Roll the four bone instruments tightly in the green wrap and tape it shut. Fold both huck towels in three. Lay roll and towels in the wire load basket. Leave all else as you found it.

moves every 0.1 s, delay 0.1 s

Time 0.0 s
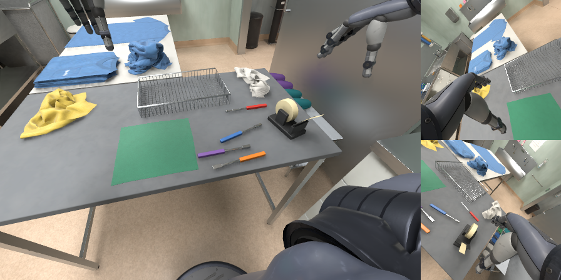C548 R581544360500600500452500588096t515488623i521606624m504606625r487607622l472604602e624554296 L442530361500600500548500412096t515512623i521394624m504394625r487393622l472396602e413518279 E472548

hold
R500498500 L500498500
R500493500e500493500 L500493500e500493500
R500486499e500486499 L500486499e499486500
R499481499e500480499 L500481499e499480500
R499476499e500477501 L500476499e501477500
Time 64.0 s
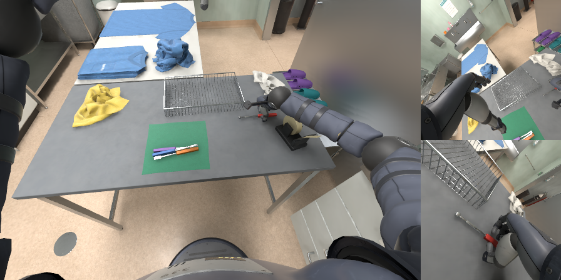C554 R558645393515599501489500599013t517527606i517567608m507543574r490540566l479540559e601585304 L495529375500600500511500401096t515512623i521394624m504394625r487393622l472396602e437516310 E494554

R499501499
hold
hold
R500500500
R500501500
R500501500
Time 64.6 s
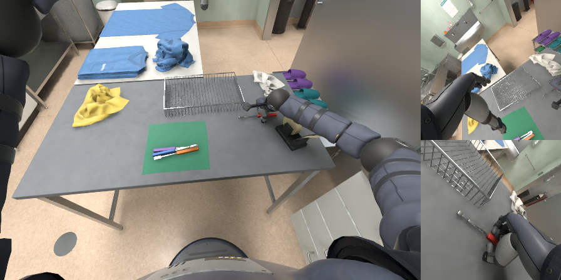C554 R557646393515599501489500599013t517527606i517567608m507543574r490540566l479540559e601585304 L495529375500600500510500401096t515512623i521394624m504394625r487393622l472396602e437516310 E494554

R500501500
R500501500
R500501500
R500501500
hold
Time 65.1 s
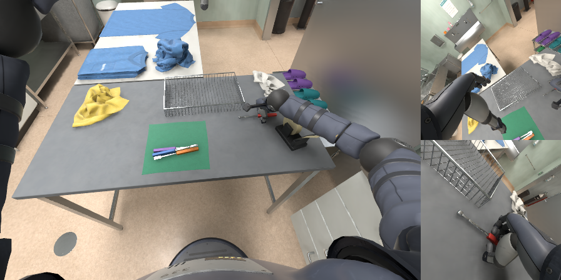C554 R557647393515599501489500599013t517527606i517567608m507543574r490540566l479540559e600585304 L495529375500600500510500401096t515512623i521394624m504394625r487393622l472396602e437516310 E494554

hold
Rt500504500i500495500
Rt501505500i501495500
Ri501495500
Rt500502500i501495500
Rt500501500i501495500
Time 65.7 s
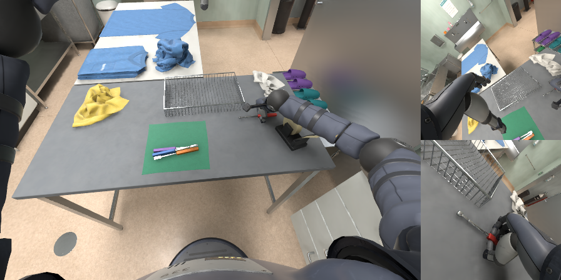C554 R557647393515599501489500599005t518532606i518561608m507543574r490540566l479540559e600585304 L495529375500600500510500401096t515512623i521394624m504394625r487393622l472396602e437516310 E494554

Rt499501500i500495500
Rt500499500i500499499
R500501499t500502499i500498498m500500499r500500499l500500499
Rt501505497i501496497m500500497r500500497l500500497
Ri501495497
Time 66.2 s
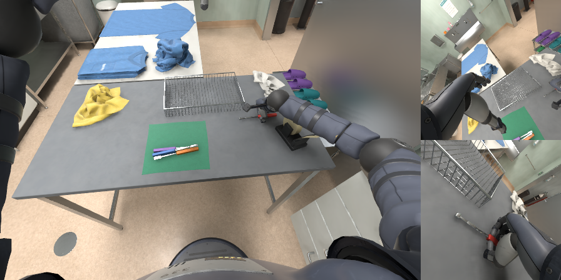C554 R557647393515599501489500599003t518533606i518558608m507543573r490540565l479540558e601585304 L495529375500600500510500401096t515512623i521394624m504394625r487393622l472396602e437516310 E494554

R500501500t500505498i501493498m500500497r500500497
Rt500505498i501493497m500500497r500500497l501501498
Rm500500497l501501498
Rm500500497r500500497l500501498
hold
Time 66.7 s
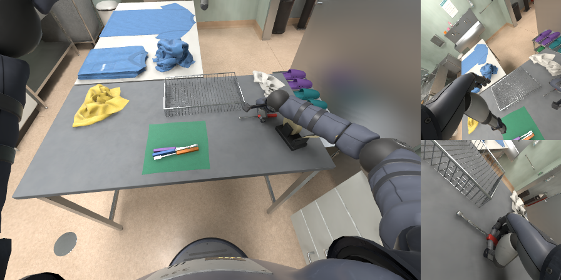C554 R557647393515599502489500599003t518533606i518558608m507543568r490540560l479541554e601586304 L495529375500600500510500401096t515512623i521394624m504394625r487393622l472396602e437516310 E494554

Rm500500497r500501497l500500498
hold
Rm500500497l500501498
Rm500501498r499501498l500501498
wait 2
R500498500m500501499r500502499
R500495500
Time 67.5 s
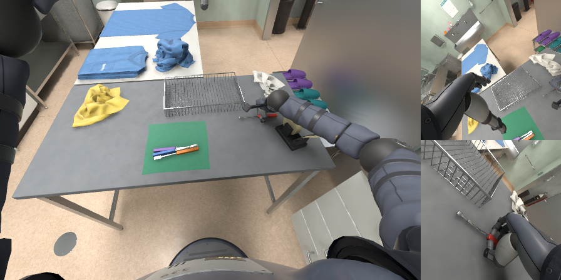C554 R557647393515599502489500599003t518533606i518558608m507544564r490541556l478542551e601585304 L495529375500600500511500401096t515512623i521394624m504394625r487393622l472396602e437516310 E494554

R500492500500500501500
R500491500
R500491500
R500492500
R500495500
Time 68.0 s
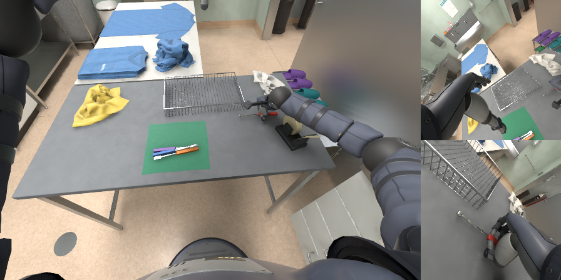C554 R557643393514599501489500599003t518533606i518558608m507545563r490543556l478542551e602584304 L495529375500600500511500401096t515512623i521394624m504394625r487393622l472396602e437516310 E494554

hold
hold
R500492495
R500485490
R495482484499500500500
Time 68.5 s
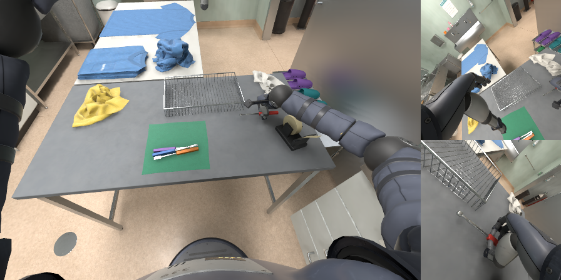C554 R558640392514599501489500599003t518533606i518558608m507545563r490543556l478542551e604583303 L495529375500600500510500401096t515512623i521394624m504394625r487393622l472396602e437516310 E494554

R487483481498500500500
R478488481496500500500
R470494481495500499500
R466498481494500499500
R466498481494500499500
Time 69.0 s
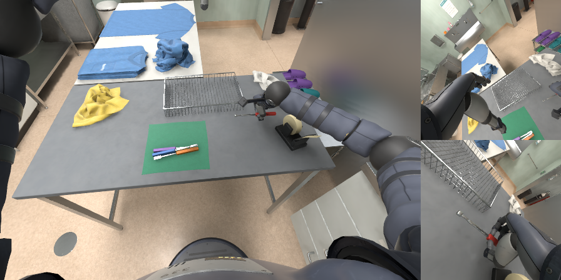C554 R547634382514599496489506599003t518533606i518558608m507545563r490543556l478542551e601583305 L495529375500600500511500401096t515512623i521394624m504394625r487393622l472396602e437516310 E494554

R467498481494500500500e484502511
R467498481494500500500e483501511
R467498481495500499500e480503511
R466498481495500499500e478504511
R466498482494500499500
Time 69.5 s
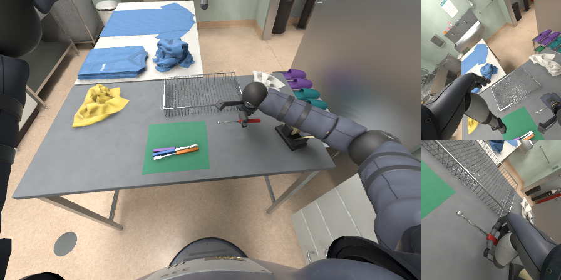C554 R529633371515598486489516598003t518533606i518558608m507545563r490543556l478542551e591585310 L495529375500600500510500401096t515512623i521394624m504394625r487393622l472396602e437516310 E494554

R467498482494500500500
R467499483495500500500
R466499484495500500500
R464500486
R463501488
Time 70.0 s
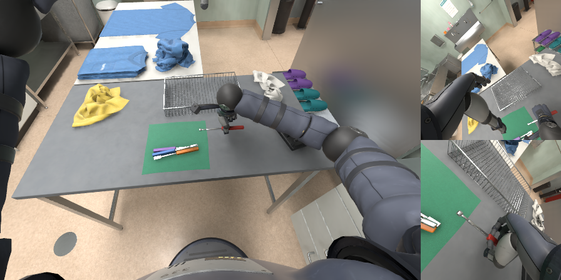C554 R511632361516596476490525596003t518533606i518558608m507545563r490543556l478542551e577587315 L495529375500600500511500401096t515512623i521394624m504394625r487393622l472396602e437516310 E494554

R463502490
R463502491e469500506
R463503492
R463503492
R463504492
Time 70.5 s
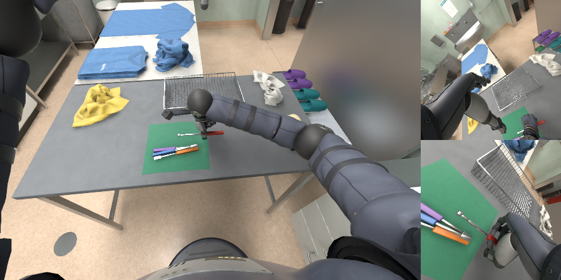C554 R493634357516596476489526596003t518533606i518558608m507545563r490543556l478542551e564588317 L495529375500600500510500401096t515512623i521394624m504394625r487393622l472396602e437516310 E494554

R464505493
R468508494
R472510495500500500500
R478510497
R484507498
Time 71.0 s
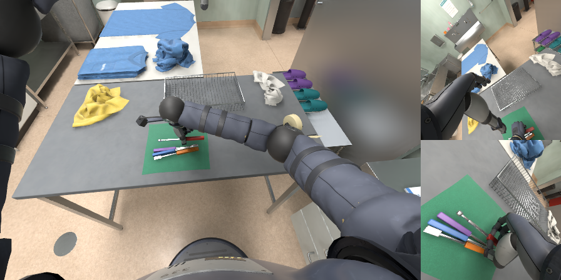C554 R473638353516596476490526596003t518533606i518558608m507545563r490543556l478542551e544590316 L495529375500600500511500401096t515512623i521394624m504394625r487393622l472396602e437516310 E494554

R492504499
hold
hold
hold
hold
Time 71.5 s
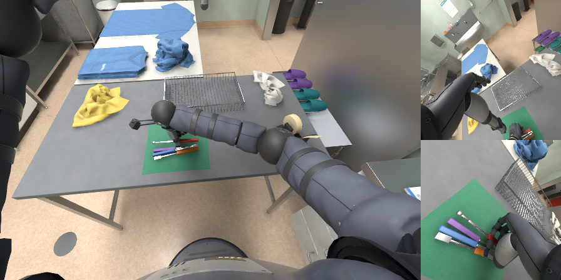C554 R470640353516596476490526596003t518533606i518558608m507545563r490543556l478542551e542590315 L495529375500600500510500401096t515512623i521394624m504394625r487393622l472396602e437516310 E494554

R500501500
R500503500500499500500
R500505500
R500506500500498500500
R500506499
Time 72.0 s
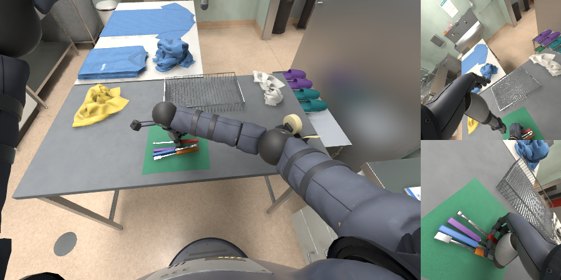C554 R470642353516596476488526596003t518533606i518558608m507545563r490543556l478542551e542591315 L495529375500600500510500401096t515512623i521394624m504394625r487393622l472396602e437516310 E494554

R500506500500499500500
R500506500500499500500
R499505500500498500500e501499501
R499504500
R500502500
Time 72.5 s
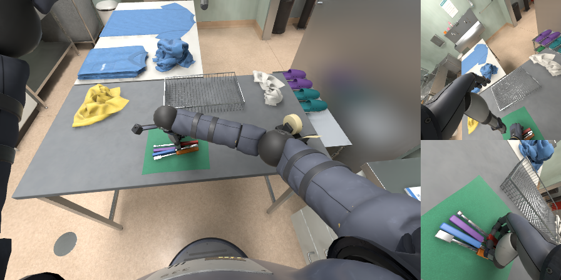C554 R470645353517596477485526595003t518533606i518558608m507545563r490543556l478542551e542591315 L495529375500600500511500401096t515512623i521394624m504394625r487393622l472396602e437516310 E494554

R500501499
hold
hold
Rt500502499i501496499
Rt500499500i500499500
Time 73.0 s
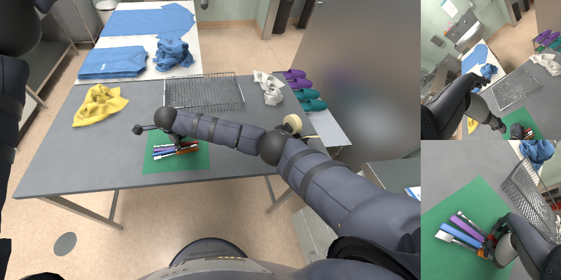C554 R470645353517596477485526595003t518533606i518558608m507545563r490543556l478542551e542591315 L495529375500600500511500401096t515512623i521394624m504394625r487393622l472396602e437516310 E494554

Rt500498500i500502500
Rt500497500i499503499
Rt500496501i499504499
R500500500t500495501i499506500m500499503r500499502l500499501
Rt499495501m500499507r500497503l500500503
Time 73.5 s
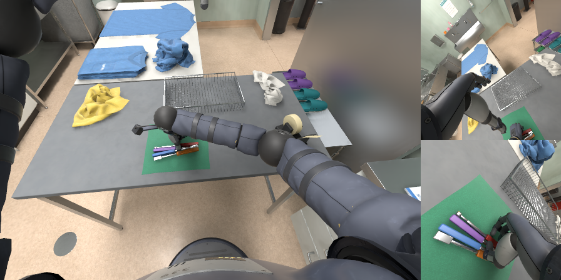C554 R470645353517596477485526595010t518529607i518563608m507545563r490543556l478542551e542591315 L495529375500600500510500401096t515512623i521394624m504394625r487393622l472396602e437516310 E494554

Rm500498507r500498506l500499503
Rt499498499m499499507r500499504l501498506
Ri500500499m499500505
Rt500500499r500500502l500500503
Rt500503500r500500502l500500502
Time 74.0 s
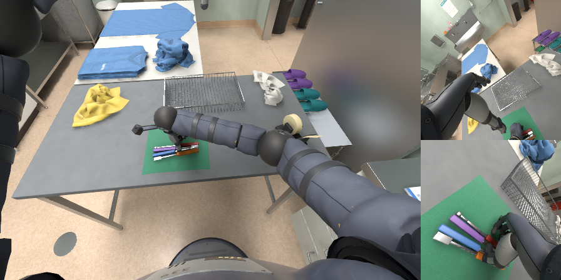C554 R470645353517596477485526595014t517525606i517566608m506543573r490541562l479539558e542591315 L495529375500600500510500401096t515512623i521394624m504394625r487393622l472396602e437516310 E494554

Rr500500502
R500495500r500500502
R500487500r500500502
R503479498501499501500m500500501r500500502
R509476494502498503500
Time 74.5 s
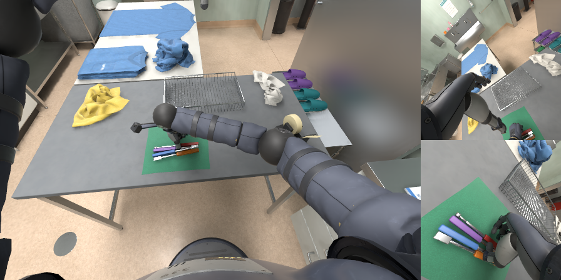C554 R470640352517596477485525596011t517528606i517566608m506543574r490540565l478539559e544590316 L495529375500600500510500401096t515512623i521394624m504394625r487393622l472396602e437516310 E494554

R515477490504497506500
R521482486506497508500
R525486483507496509500
R526487482507495510500e547505493
R524488483506495509500e545503492
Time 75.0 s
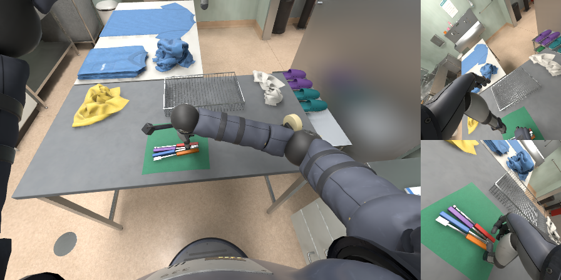C554 R479631346505599488476513596011t517528606i517566608m506543574r490540566l478539559e560592315 L495529375500600500510500401096t515512623i521394624m504394625r487393622l472396602e437516310 E494554

R522489485505496508500
R518491487505497507500
R514493490504498506500
R509496494502498503500
hold
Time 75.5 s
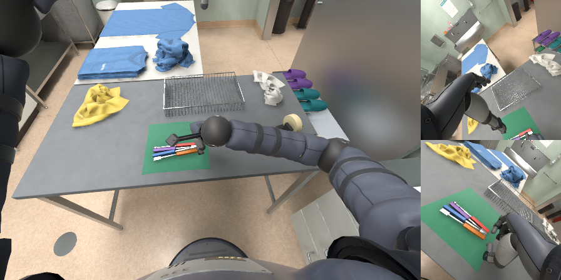C554 R489626340492600498469500595011t517528606i517566608m506543574r490540566l478539559e580594310 L495529375500600500510500401096t515512623i521394624m504394625r487393622l472396602e437516310 E494554

hold
R499500500
hold
Rt501499502i500501503
Rt501494508i499508511m500501511r500500503l501499501
Rt502479517i498522517m499510532r499501525l501497515
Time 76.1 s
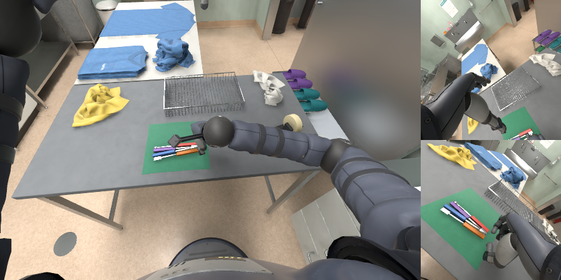C554 R489626339492600497469500595012t517528607i517567610m506543575r490540566l478539559e581594310 L495529375500600500511500401096t515512623i521394624m504394625r487393622l472396602e437516310 E494554

Rt501470516i501530513m498538547r496526551l499510538
Rt499470509i503526506m498560538r496552552l494541547
Rt498480501i503514500m499552518r498563529l492562529
R500500500500500501500t497489498i504507499l494552506
Ri503504499m500510499r501520498l499526494
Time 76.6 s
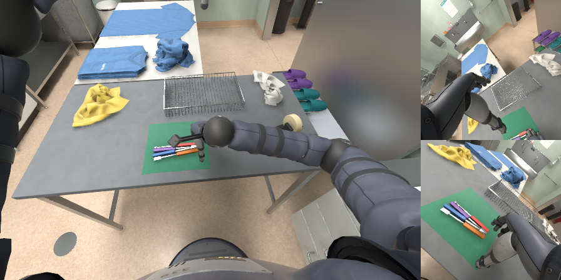C554 R489626339492600497469500595095t517491624i519602625m504601626r487595624l473586610e581594309 L495529375500600500510500401096t515512623i521394624m504394625r487393622l472396602e437516310 E494554

Ri502503499r501507499l500511495
hold
R500500499t499508501i500488501m500490500r500492500l500496502 L497504497t500492501i500508501m500508500r500508500l500506503
R501501498t500511501i500484501m500488500r500488500l500492504 L492511493500501500500t500489501i500512501m500512500r500512500l500509505
R501502497t500514501i500485501m500488500l500492504 L485519489500502499500t500488501i500513501m500512500r500512500
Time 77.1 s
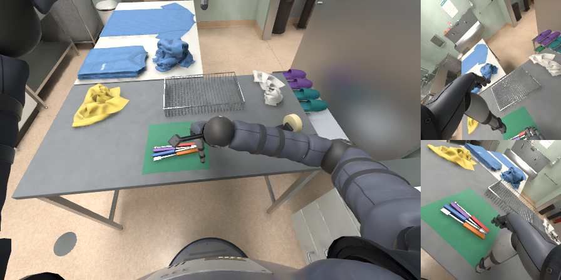C554 R489626339491600497469500595092t515492624i521598625m504601625r488602622l472600605e581594309 L495530374500600500510500401094t515508624i521400625m504398625r488398622l472399604e434517311 E494554

R501503496501500500500t500512500i500488500m500488500r500490499l500494503 L479526485500502499500t500488500i500511500m500512500r500512500l501506503
R501503495t500512500i500487500m500488500r500489500l501492503 L475531483500502499500t500488500i500511500m500512500r500512500l501509503
R502503495t500512500i500488500m500488500r500489500l501490502 L475532482500503499500t500488500i500511500m500512500r500512500l501510502
R502503496t500512500i500488500m500488500r500488500l500489501 L477531482500503499500t500488500i500511500m500512500r500512500l500511501
R502503496501500500500t500511500i500488500m500488500r500488500l500489500 L477531482500503499500t500489500i500512500m500512500r500512500l500512500e463522490
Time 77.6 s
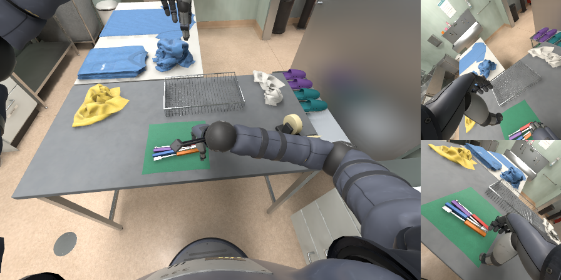C554 R491627337491600498469499595053t515512624i521577625m504582625r488584622l473586610e583595308 L483545366502600501506501400056t515489624i521418626m504417625r488417622l473414609e414530309 E494554

R502503495t500509500i500495500m500488500r500488500l500490500 L476531482500503499500t500490500i500512500m500512500r500512500l500512500e463521487
R501503495t500509500i500495500m500493500r500489500l500489500 L476531482500503499500t500491500i500506500m500510500r500510500l500512500e465520485
R501504496t500508500m500495500r500495500l500495500 L476532482500503499500t500492500i500506500m500505500r500505500l500505500
R501504497501500500500t500503500m500497500r500496500l500496500 L476532482500502499500t500497500m500503500r500503500l500504500
R502504497m500499500l500497500 L477531482500502499500i500501500m500501500
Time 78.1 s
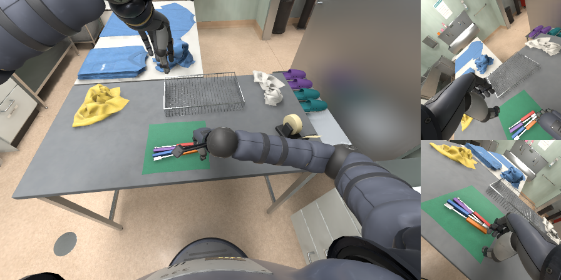C554 R491629335491600499469498595027t515526625i521567625m504568625r488569622l473572609e584596306 L470562356504600502500502400028t515475625i521432626m504432625r488432622l473429609e395542301 E494554

R502504497t500504499i500497500m500498500 L477531482500503499500t500496499i500504499m500503499
R501504497t500501500i500499500m501500500 L476531482500503499500t500498500i500501500m500501500
R501505497t500505499i500498499m500499499 L476531482500503499500t500496499i500503499
R501505498t500499500i500501500m500499500 L476531483500503499500t500500501i500499500
R501505498m499500500 L477532482500503498500t500501500
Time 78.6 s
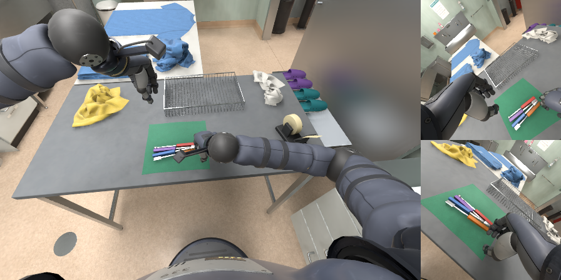C554 R492632334491600500469497595022t515529624i521565625m504566625r488567622l472569610e585598305 L458580346506600502495503400022t515472624i521435625m504434625r488433622l473431609e380553286 E494554

R500505499m500500501 L477532482
R500505499 L476531482500502499500
R500505499 L478532483501503499500e480506463
R501505499 L482534484501503499500
R501505499 L488536485
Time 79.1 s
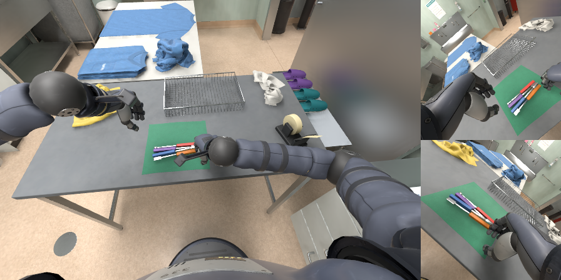C554 R492635333491600500469497595024t515527624i521566625m504566626r488567622l472569610e585599304 L445597337509600503491504401024t515473624i521434625m504434625r488433622l473431609e369558267 E494554

R500506500 L494538487
R500506500 L499540489
R500506500 L502541491
R500506499 L504542491
R500506499e501500500 L504543491
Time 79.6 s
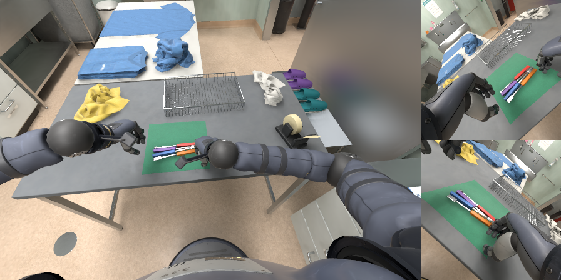C554 R492638333491600500469497595024t515527624i521566625m504566626r488567622l472569610e585600303 L443619331509600503490504401024t515473624i521434625m504434625r488433622l473431609e368566261 E494554

R500505499e501499500 L503541492
R500504500e501500499 L502537496
R500504500e501501499 L501531498
R500503500 L500524499
R500502500 L500514500
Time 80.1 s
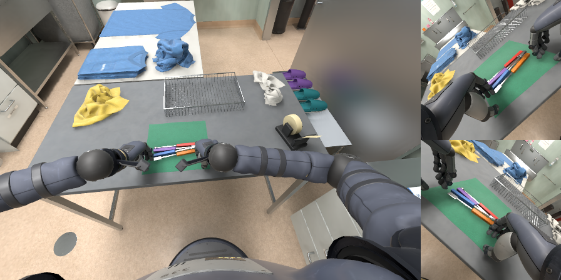C554 R492640333491600500469497595024t515527624i521566625m504566626r488567622l472569610e585600302 L445638328509600503490504401024t515473624i521434625m504434625r488433622l473431609e370574260 E494554

L500505500
hold
hold
R500500500 L500500500
R500502500 L500501500
R500503500 L500502500
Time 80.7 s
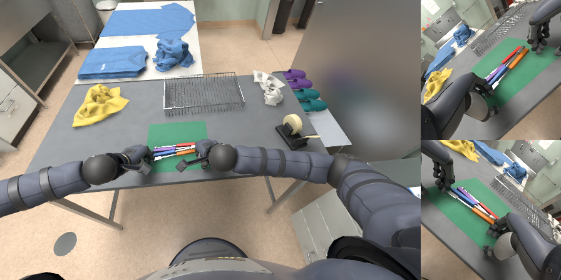C554 R492641333491600500469497595024t515527624i521566625m504566626r488567622l472569610e585600302 L445641328509600503490504401024t515473624i521434625m504434625r488433622l473431609e370575260 E494554

R500503500
R500503500 L501501500
R500503499 L501502500
R500503499 L500503500
R500504500500501500500
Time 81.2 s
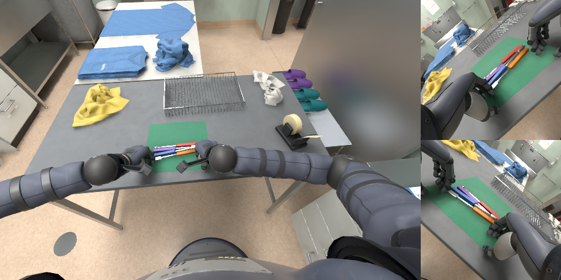C554 R492642333491600500469497595024t515527624i521566625m504566625r488567622l472569610e585601302 L445642328509600503490504401024t515473624i521434625m504434625r488433622l473431609e371576260 E494554

R500504500 L500501500
R500504500500500500500t500500501 L500502501
Rm500501500 L500502501
Rt501501501
R501504500
Rt501500500 Lt500499501
hold
Rt501506500i500495500m500495500r500495500l500494500 L500503500t500495500i500504500m500505500r500505500l500505500
Rt501505500 Lt500494500
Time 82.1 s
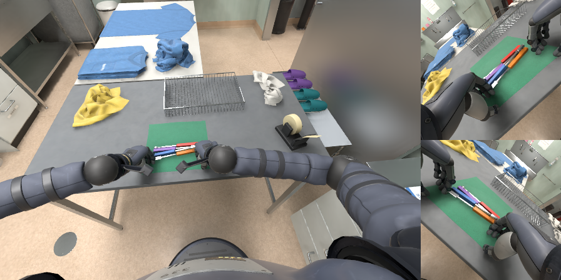C554 R492642333491600501469497595023t514528624i521566625m504567625r488567622l472569610e585601302 L445642328509600503490504401024t515473625i521434625m504434625r488433622l473431609e371576261 E494554

Ri500494500m500495500r500494500l500494500 L500503501t500494500i500504500m500505500r500505500l500505500
Rt500505500i500494500m500495500r500494500l500494500 L500502501t500495500i500504500m500505500r500505500l500505500
Ri500495500m500495500r500495500l500494500 Lt500495500i500504500m500505500r500505500l500505500
R501505501t500504500i500494500m500495500r500494500l500494500 Lt500495500i500505500m500506500r500505500l500505500
R501505500t500505500i500494500m500495500r500494500l500494500 Lt500495500i500505500m500506500r500505500l500505500
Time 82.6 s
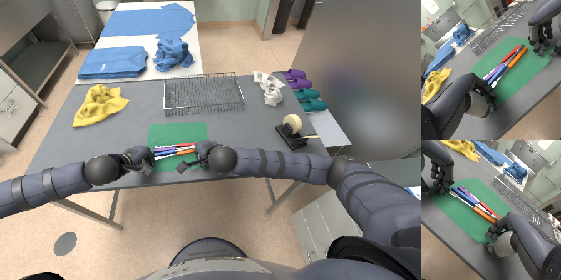C554 R492642333490600501469496595007t515536624i521557626m504559625r488558622l472558610e585601302 L445642328509600503490504401008t515464625i521441625m504442626r488442622l472440609e371576261 E494554

R501504500i500494500m500495500r500494500l500494500 Lt500495500i500505500m500506500r500505500l500505500
Rt500504500i500493499m500495500r500494500l501494500 L499503500t500495500i500505500m500506500r500506500l500505500
Rt500505500i500494498m500495500r500494500l501495499 Lt500493499i500505500m500506499r500506500l500505500
R501505500t500506500m500495500 Lt500493499i500506499m500500499r500506500l500505500
Rm500495500 L499503500499500500500i500506499m500498500l500505500
